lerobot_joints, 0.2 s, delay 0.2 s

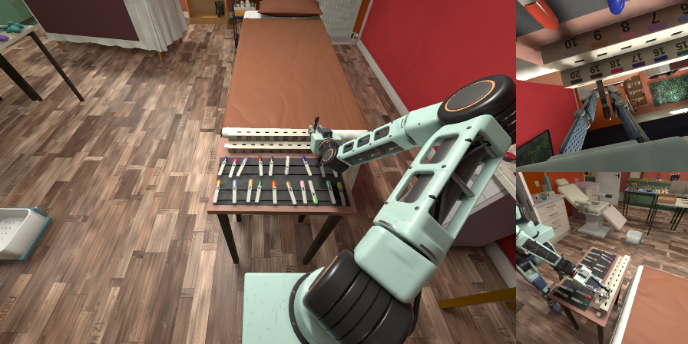R joints 46 63 35 114 -14 -49 -31, 691 -110 99, 93 0 -37, 0 100 0, 27. Torso joints 437. Base. Camera -5 135 713, 61 0 -80, 0 -100 0
{"j1.pos": 46.2, "j2.pos": 63.3, "j3.pos": 35.5, "j4.pos": 114.1, "j5.pos": -14.2, "j6.pos": -49.4, "j7.pos": -30.8, "grip.pos": 19, "t1.pos": 437.3, "forward.pos": 0.0, "left.pos": 0.0, "turn_left.pos": 0.0}

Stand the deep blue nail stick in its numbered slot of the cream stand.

{"j1.pos": 45.0, "j2.pos": 52.3, "j3.pos": 34.2, "j4.pos": 118.6, "j5.pos": -4.6, "j6.pos": -35.9, "j7.pos": -31.7, "grip.pos": 19, "t1.pos": 437.3, "forward.pos": 0.1, "left.pos": 0.0, "turn_left.pos": 0.0}
